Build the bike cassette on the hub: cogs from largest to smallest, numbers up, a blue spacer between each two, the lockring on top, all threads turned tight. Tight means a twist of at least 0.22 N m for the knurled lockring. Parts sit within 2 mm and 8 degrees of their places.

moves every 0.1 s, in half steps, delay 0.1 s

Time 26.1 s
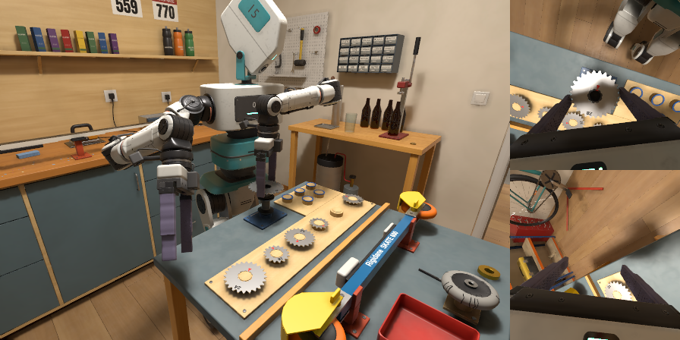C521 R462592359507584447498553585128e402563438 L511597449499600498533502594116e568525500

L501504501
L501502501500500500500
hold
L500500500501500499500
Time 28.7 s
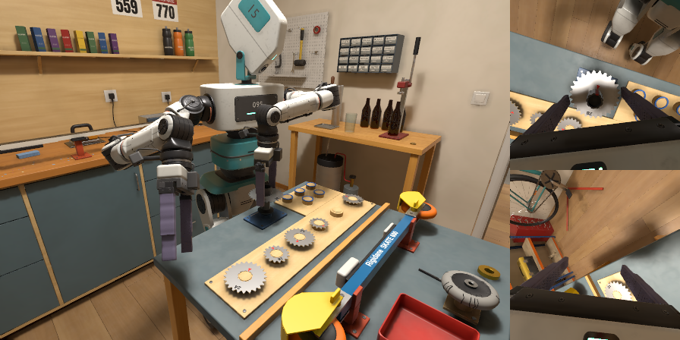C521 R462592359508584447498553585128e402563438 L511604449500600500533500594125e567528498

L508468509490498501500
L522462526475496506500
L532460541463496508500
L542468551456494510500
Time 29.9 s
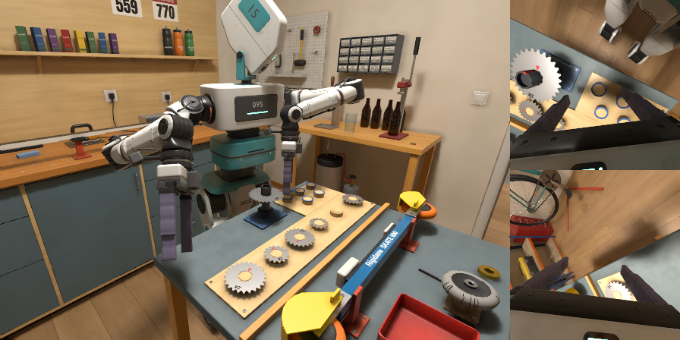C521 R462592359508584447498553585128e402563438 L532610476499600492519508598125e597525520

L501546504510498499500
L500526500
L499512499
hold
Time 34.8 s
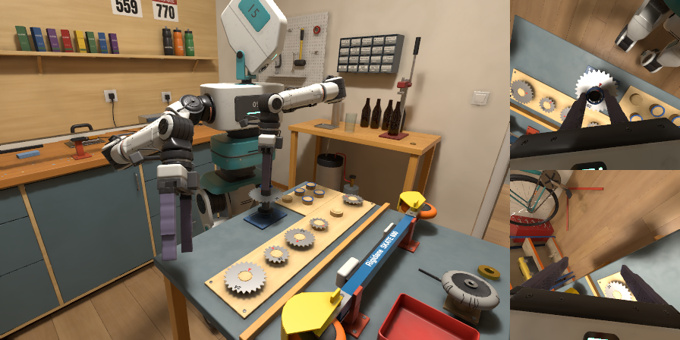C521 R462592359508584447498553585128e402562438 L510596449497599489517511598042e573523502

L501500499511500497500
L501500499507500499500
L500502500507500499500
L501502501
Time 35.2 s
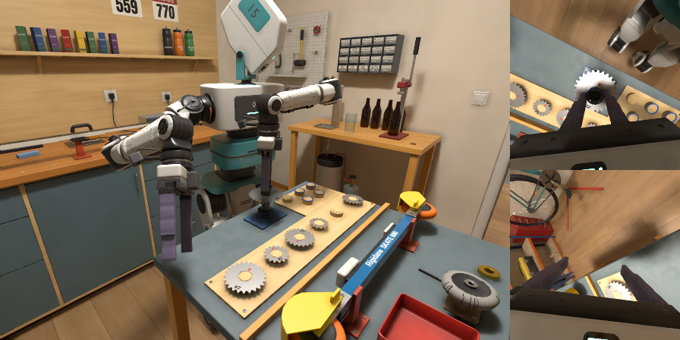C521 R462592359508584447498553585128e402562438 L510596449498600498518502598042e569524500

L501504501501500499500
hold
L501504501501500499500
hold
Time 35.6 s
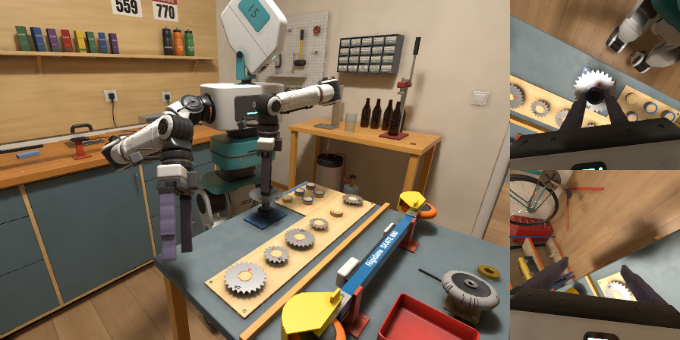C521 R462592359508584447498553585128e402562438 L510597449499600499518501598042e567524499

hold
hold
L500512500
L500522500
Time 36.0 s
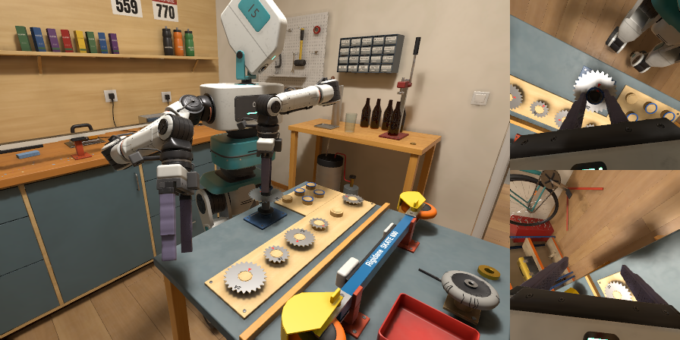C521 R462592359508584447498553585128e402562439 L510597449499600500518500598042e567525499

L500524500
L501520501
L501512501
hold
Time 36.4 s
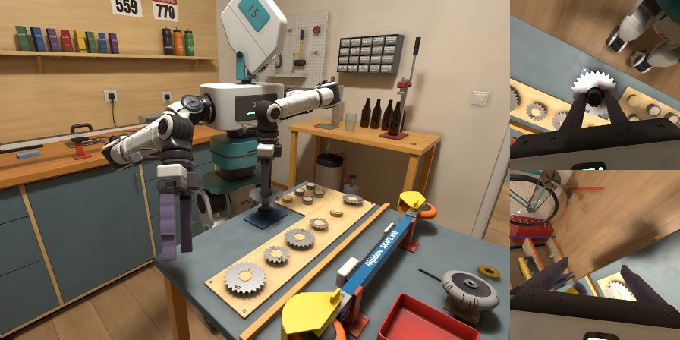C521 R462592359508584447498553585128e402562439 L510602449499600500518501598042e567527499

hold
R500500500500500500485 L500502500500500500510
hold
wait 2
L501502501
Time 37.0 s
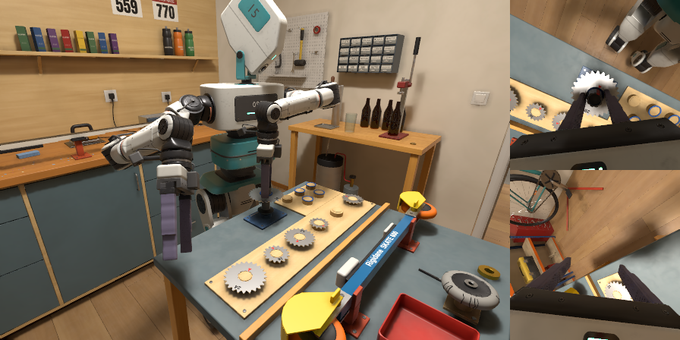C521 R462592359508584447498553585113e402562439 L510602449499600500518501598052e567527499

hold
R513502504 L501496501
R532506513500502497500 L501484501
R562520526501506490500 L508462503489498503500
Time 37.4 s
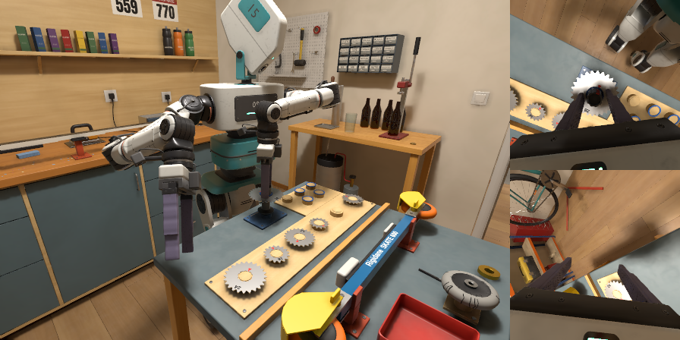C521 R464593360508584447498553585113e402563438 L511601450499600500518500598052e567527499

R590536534503510483500 L521438510470494507500
R596548537514512483500 L539434520453492510500
R580548533534512492500 L554450529445492510500
R565546526548510500500 L561466536449492508500
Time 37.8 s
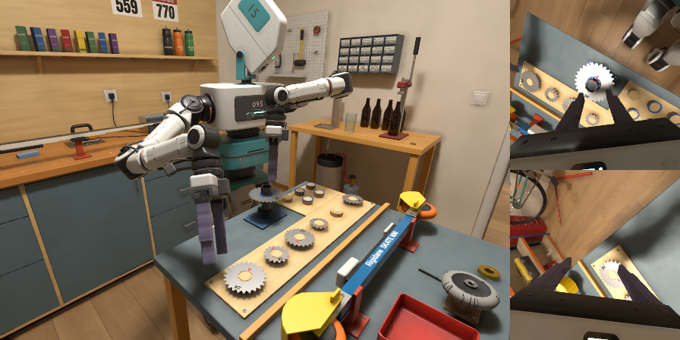C521 R482601367513588453510546588113e411569436 L517589452495596473512527595052e580519508

R551544520551508509500 L568478546469492503500
R541542519549508513500 L575488550486490497500e562492577
R532542516541506513500 L585494551496486496500e552492578
R523546511530504510500 L599502557501484496500e550496588
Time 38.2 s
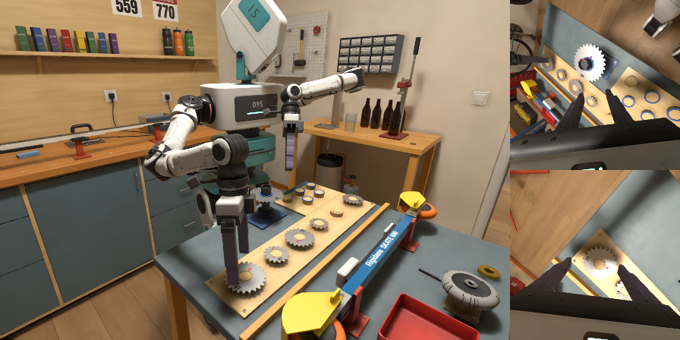C521 R493611372505599489515510598113e435567429 L533585462497588452505548588052e599515527

R513546507517504509500 L609506564504482493500e550506594
R504536501 L611510567506480492500e545514596
R500522500500502500500 L610514566506478492500e539522599
L610516566506478492500e531526602
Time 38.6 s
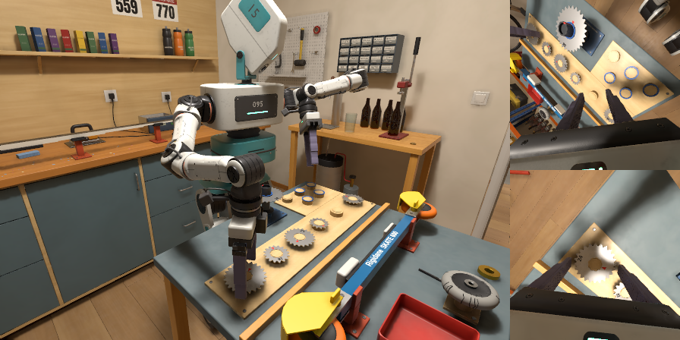C521 R495619373499600500517500599113e448565429 L556586476507589454495546588052e610516548

L613516566507478490500e523528603
L613518566509478492500e514528602
L613518566510480490500e504530595
L613516566510480485500e499530588
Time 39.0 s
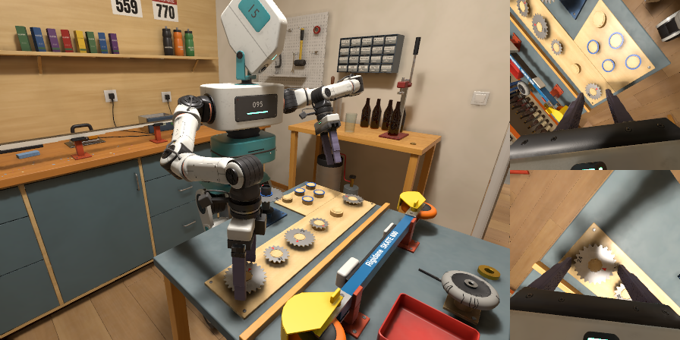C521 R495619373500600500517500599113e447566429 L580590490519590460483543589052e616523571

L611514564510480485500e495532583
L606510561509484489500e487534578
L589506553506488492500
L562502537
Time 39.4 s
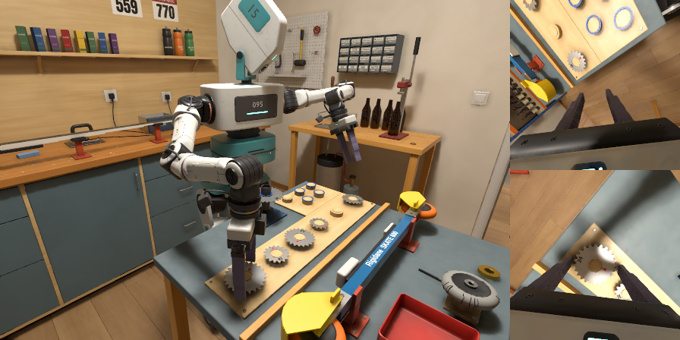C521 R495620373500600500517500599113e447566429 L604592504531590469475539588052e614531591

L537502520503496497500
L517500509501498499500
hold
hold
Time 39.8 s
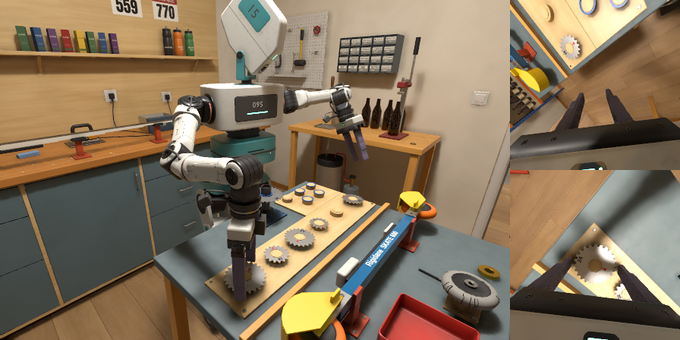C521 R495620373500600500517500599113e447566429 L611593508533590470474539588052e612535599

hold
R500502500500500500460
R500500500500500500460
R500500500500500500460
R499500499500500500460
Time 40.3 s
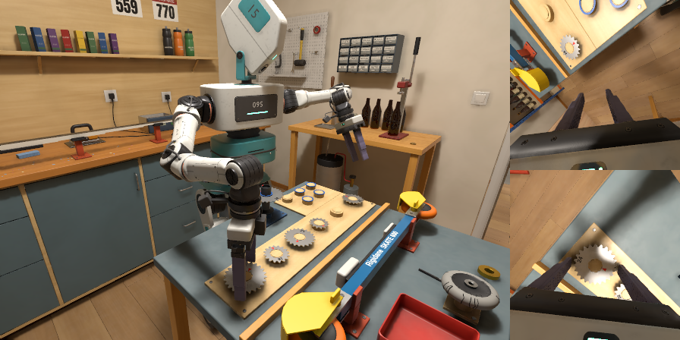C521 R495620373500600500517500599107e447566429 L610592508533589470474539588052e612535599

R499500499500500500490
R500500500500500500490
R500494500500498500490
R501480501
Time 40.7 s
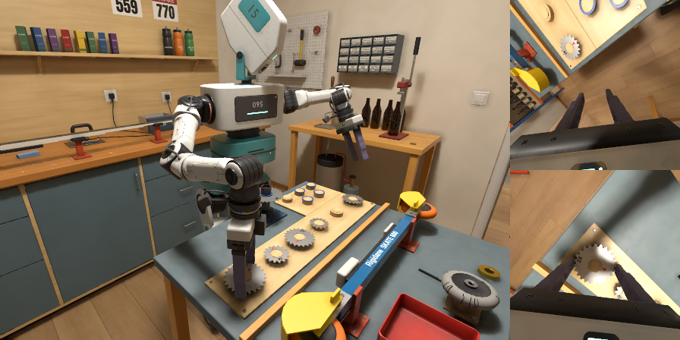C521 R495620373500600500517500599099e447566429 L610592508533589470474539588052e612535599

R503468509493496499500
R506462523482490493500
R507464535475486489500 L500500500
R507464541470484487500e428536518
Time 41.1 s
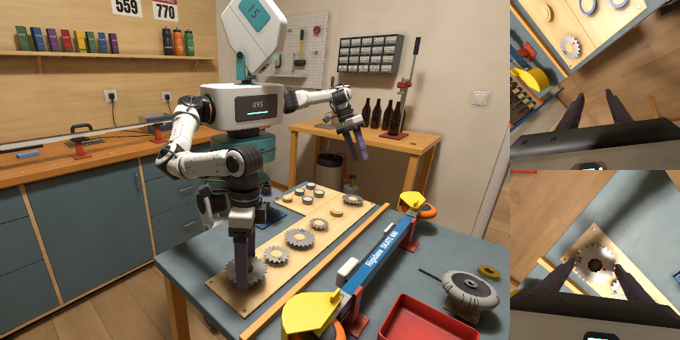C521 R496614375502600493513507599099e441567429 L610593508533590470474539588052e612535599

R508464545463480486500
R510464550458476486500
R514460568460468488500
R519454588469458497500
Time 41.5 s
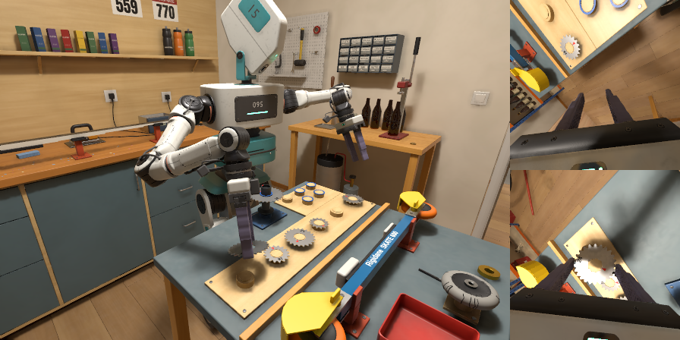C521 R498606385515593466501534594099e424574434 L610593508533590470474539588052e612535599

R522452602480450508500
R523454609490446515500
R523458612494444517500e507454479
R523466615496444518500e513440473
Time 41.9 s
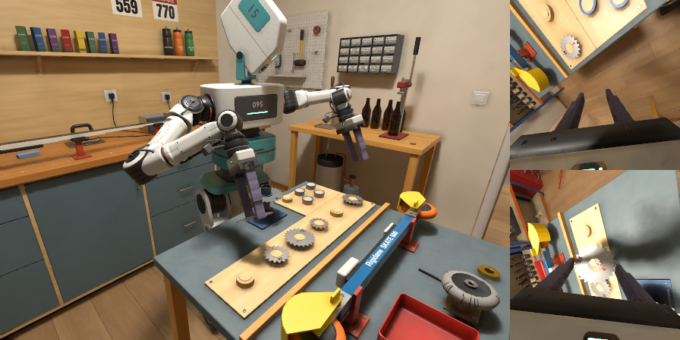C521 R502596406526587458468549581099e417572435 L610593508533590470474539588052e612535599

R522472619498446516500e520440475
R525480622504446513500e524446476
R523488615506452511500e535450479
R519498605504462510500e544460482
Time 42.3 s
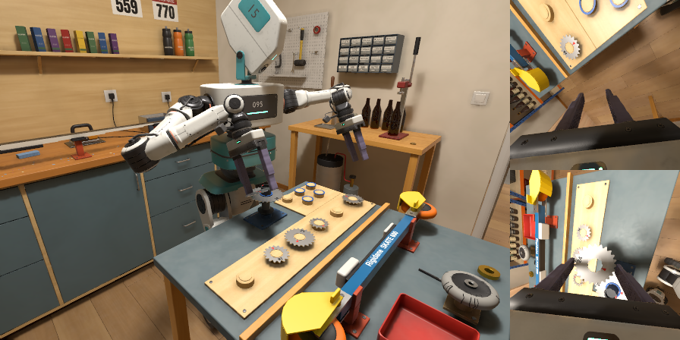C521 R507590432532589468433545560099e421560430 L610593508533590470474539588052e612535599

R515504581501476507500e538466485
R511506551500486503500e533480493
R508502526e520494497
R503500509500498500500e507498499
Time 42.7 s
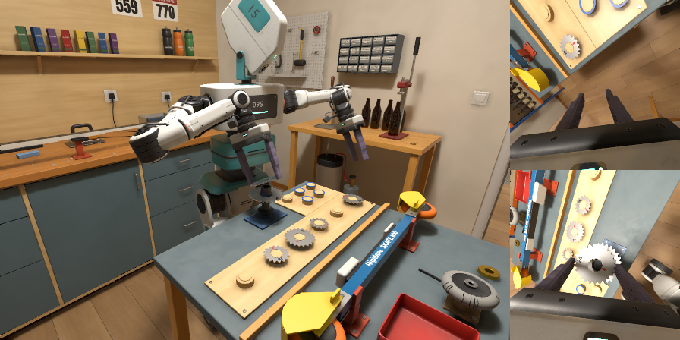C521 R510590449532591475421541545099e429553426 L610592508533589470474539588052e612535599

hold
hold
R500504500506500506500
R500510500511500511500
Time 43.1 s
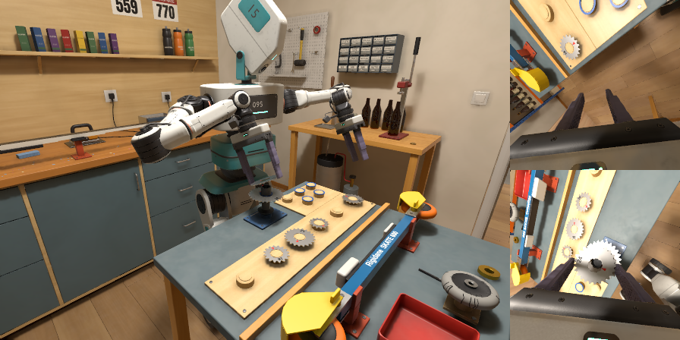C521 R510590450533591475420540544099e430553426 L610593508533590470474539588052e612535599

R500514500517498517500e514490497
R499516499520498520500e513480496
R499514499517500517500e514486497
R500512500513500513500e513496499
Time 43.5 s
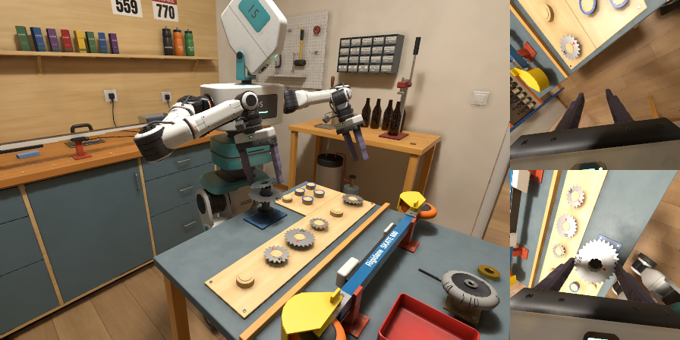C521 R510593450521597487416525548099e432551426 L610593508533590470474539588052e612535599

R499508501507500507500
R500508500
R501504499501500501500
R503500497501500504500
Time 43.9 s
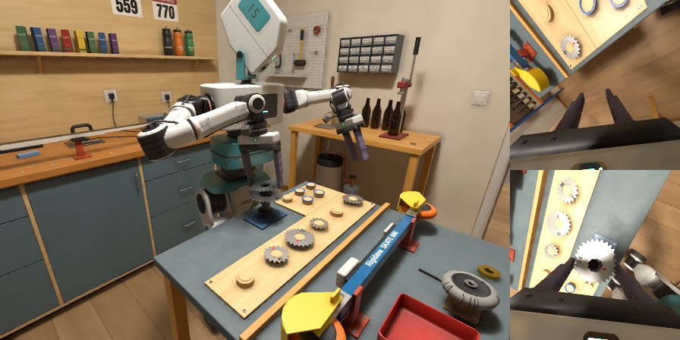C521 R510596450515599493415517549099e434551426 L610593508533589470474539588052e612534599

R503500497504500507500
R503500500504500510500e520484497
R503500500506500511500
R503500500506500511500e520480497
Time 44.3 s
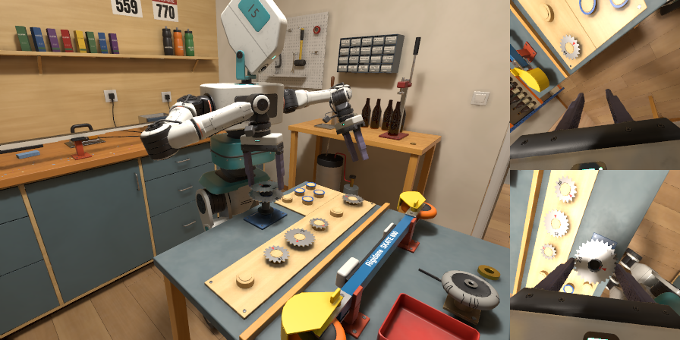C521 R510596450510599495414511549099e437549425 L610593508533589470474539588052e612534599

R503502500504500510500
R501502499503500506500e507482499
R499502501503500506500e504480499
R499502501501500504500e501484499
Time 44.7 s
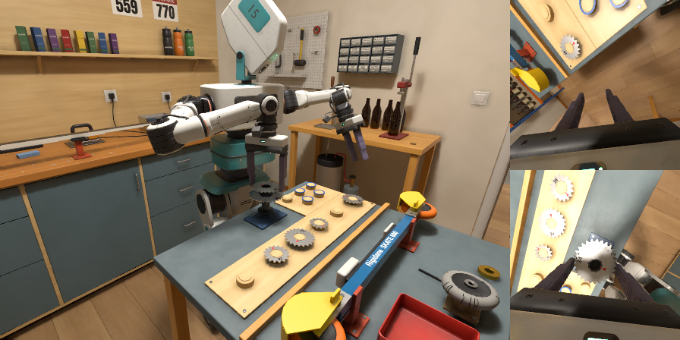C521 R511596450502600499413502550099e441546425 L610593508533590470474539588052e612535599

R499502501
R499502501
hold
hold
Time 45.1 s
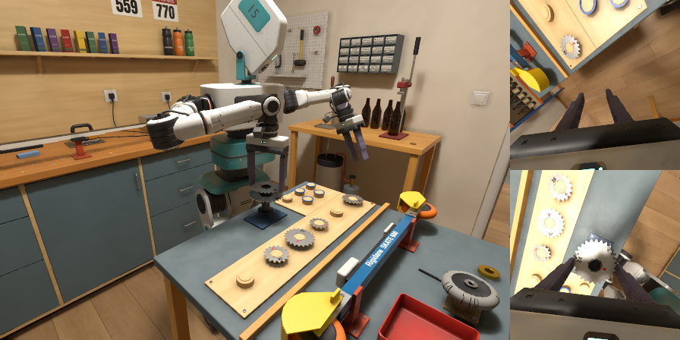C521 R511597450500600499413500550099e441544425 L610593508533589470474539588052e612535599

hold
R499512501
R499522501
R499524501
R499520501
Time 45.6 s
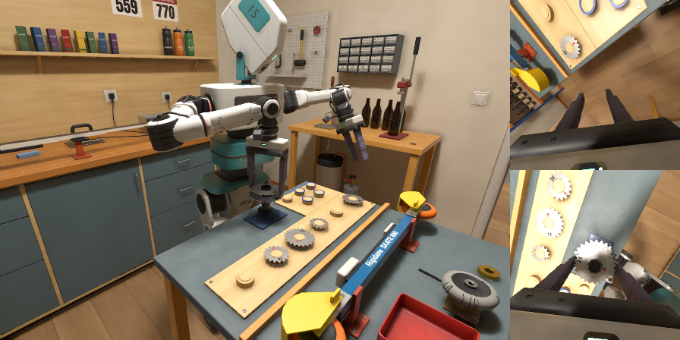C521 R510599450500600499413500550099e441545425 L610593508533590470474539588052e612535599

R499512501501500501500
hold
hold
R499500501500500500510
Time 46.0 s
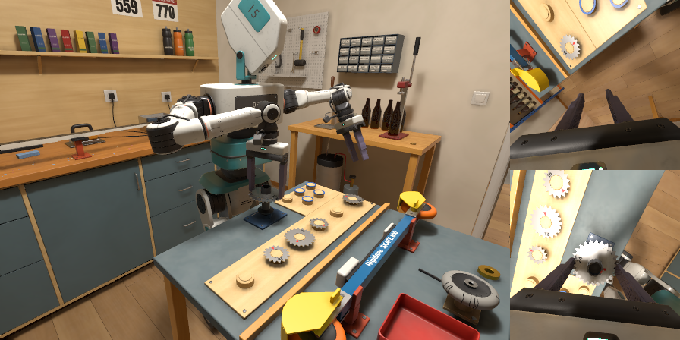C521 R510602450500600500413500550099e441546425 L610593508533590470474539588052e612535599

hold
hold
hold
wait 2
R501494499
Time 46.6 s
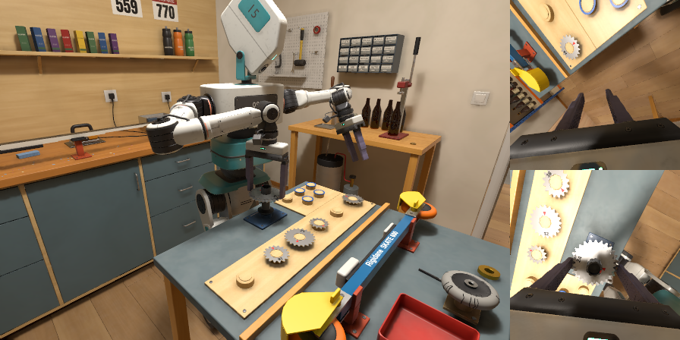C521 R510602450500600500413500550109e441546425 L610593508533589470474539588052e612535599

R501486499
R510472504496498496500
R524456513489498486500
R542454523483498472500
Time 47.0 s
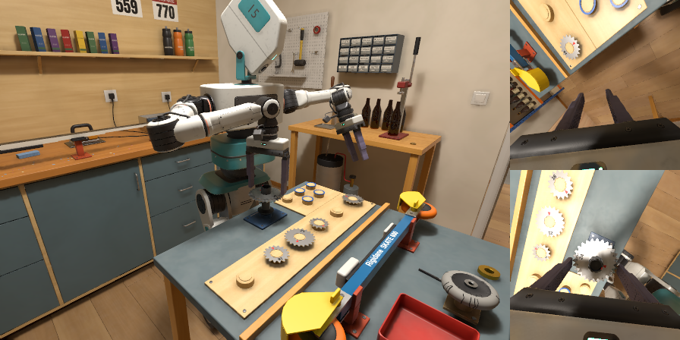C521 R512597451503600498413503549109e441545425 L610593508533590470474539588052e612535599

R561466533476496456500
R578484541476494450500
R590500551485494456500
R596520554496492467500
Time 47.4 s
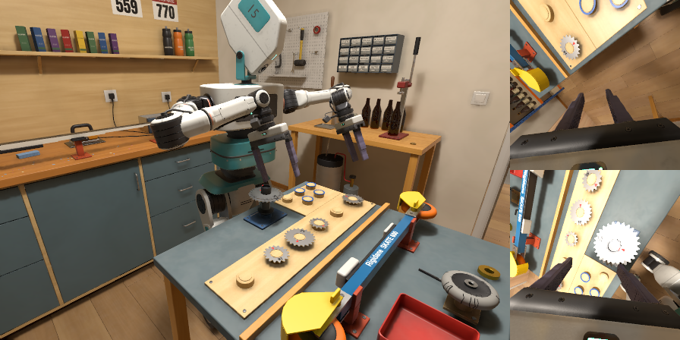C521 R526591458534592482418538543109e444543425 L610592508533589470474539588052e612535599

R596538554504490482500
R583550547507492490500
R566552539504494496500
R547546527503496497500
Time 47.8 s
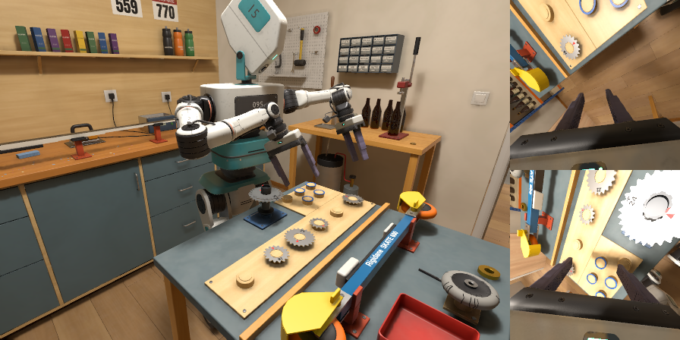C521 R545600470546588486421548539109e459551427 L610593508533590470474539588052e612535599

R530534516501498499500
R514520506
R504508501
R500502500
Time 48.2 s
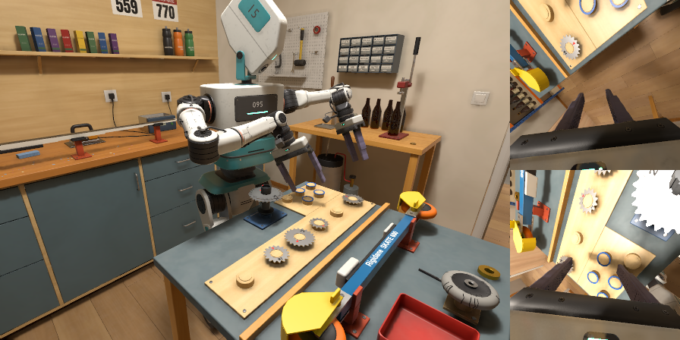C521 R551606473547587487421548539109e465555430 L610593508533589470474539588052e612535599

hold
hold
R500506500503500509460
R499516499504500518460
R500526497507500533460
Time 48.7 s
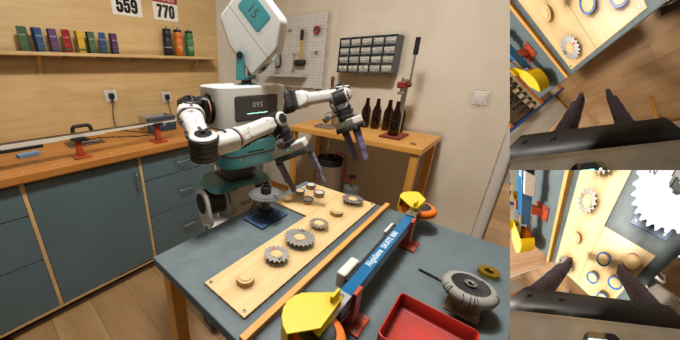C521 R551606473545589488420546539109e466555430 L610592508533589470474539588052e612535599

R499532499511500542500
R500534500512500544464
R499532501511500542500
R499524501510500533500
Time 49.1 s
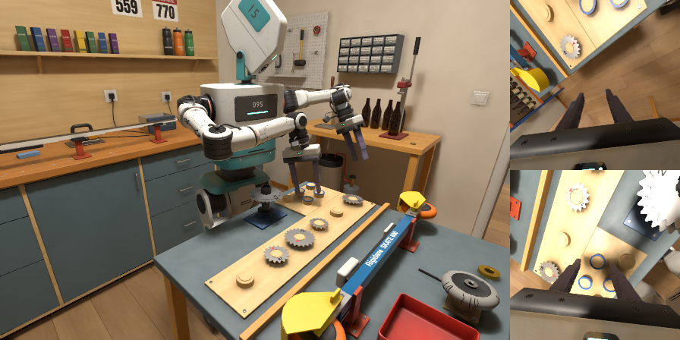C521 R551613472518598495411518541069e476554435 L610593508533589470474539588052e612535599

R499518501506500520500
R499518499501500510500
R499518499
R500512500
